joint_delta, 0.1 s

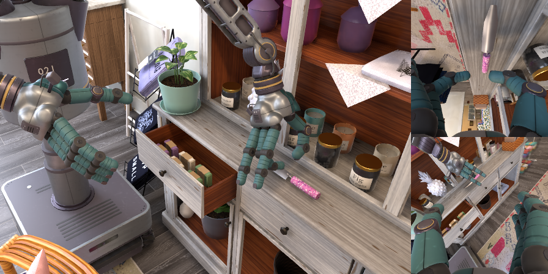R joints 9 49 -7 121 107 46 -69, 685 -13 1038, 48 73 -48, 70 -65 -30, 202, tips 0 -119 232, 37 116 235, 0 116 235, -37 116 235. L joints -4 76 -49 73 -98 -26 14, 912 434 850, 45 2 -89, 0 100 2, 47, tips 0 39 208, 37 -164 207, 0 -36 210, -37 -164 207. Torso joints 241. Camera 1452 -321 1580, -64 51 -58, 62 78 0

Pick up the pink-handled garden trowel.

L526536483433469464553501t500500500i500499500m500500500r500499500
